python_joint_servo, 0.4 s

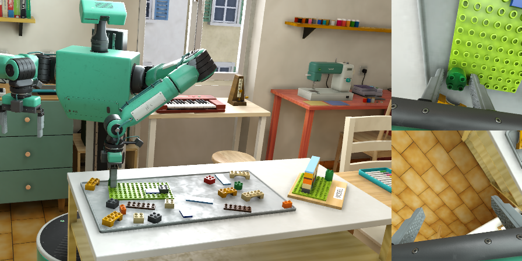R joints 102 25 -90 86 -80 95 -119, 634 -87 999, 0 1 -100, 0 100 1, 110. L joints -63 146 42 113 101 -54 -5, 525 197 810, 0 1 -100, 95 32 0, 42. Torso joints 539. Base. Camera 2073 570 1514, -95 -6 -29, -9 99 9
right.servo_j([1.773, 0.439, -1.579, 1.498, -1.397, 1.652, -2.074])
right.gripper.move(0.110)
left.servo_j([-1.102, 2.553, 0.740, 1.969, 1.758, -0.934, -0.090])
left.gripper.move(0.042)
torso.move(0.539)
base.move(0.000, 0.000, 0.000)

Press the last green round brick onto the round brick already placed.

right.servo_j([1.774, 0.441, -1.578, 1.503, -1.397, 1.652, -2.072])
left.servo_j([-1.075, 2.545, 0.750, 1.980, 1.784, -0.955, -0.101])
